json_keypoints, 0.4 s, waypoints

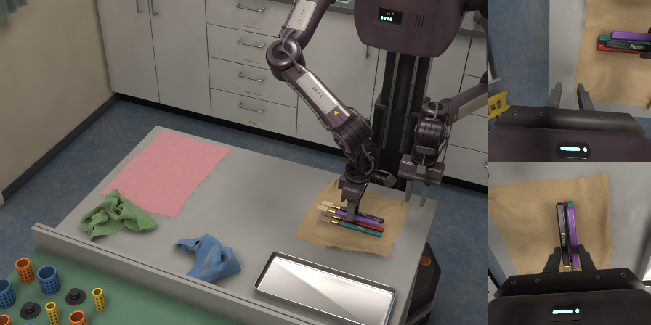R 448 1 893, 1 -1 -100, 100 -1 1, 34. L 352 146 911, 11 0 -99, 0 -100 0, 30. Base. Camera 1717 272 2069, -71 -33 -62, -42 91 -1
{"right": {"points": [447.7, 1.8, 1013.3, 421.5, 1.1, 893.2, 475.3, 0.7, 893.5]}, "left": {"points": [338.7, 146.1, 1030.6, 351.9, 121.3, 911.3, 352.1, 171.0, 911.4]}, "base": [0.0, 0.0, 0.000]}

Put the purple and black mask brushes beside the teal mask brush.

{"right": {"points": [447.2, 8.6, 997.7, 423.0, 8.4, 877.6, 473.0, 8.0, 877.9]}, "left": {"points": [338.6, 145.1, 1030.7, 351.7, 120.5, 911.4, 351.9, 170.2, 911.5]}, "base": [0.1, 0.0, 0.000]}
